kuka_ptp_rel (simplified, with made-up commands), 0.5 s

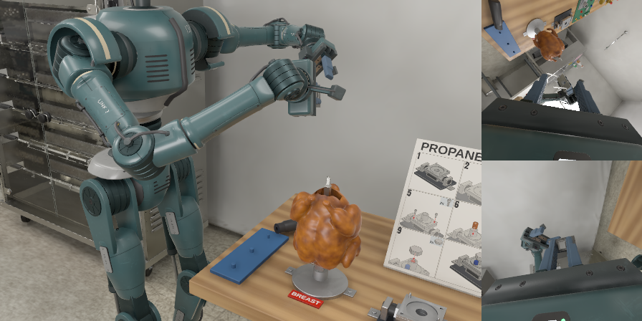R joints 61 17 -44 84 -74 71 32, 491 66 1203, -13 93 -35, 23 -31 -92, 18. L joints 66 82 -61 128 -74 32 106, 444 182 1201, 53 -74 -42, 64 4 76, 55. Torso joints 496. Base. Camera 955 -879 1468, -53 76 -38, 81 58 1

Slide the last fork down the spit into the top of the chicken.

R: PTP_REL {A1 7.59, A2 -2.34, A3 -1.97, A4 -7.69, A5 -0.33, A6 10.41, A7 -16.47}
R: GRIP(0.0)
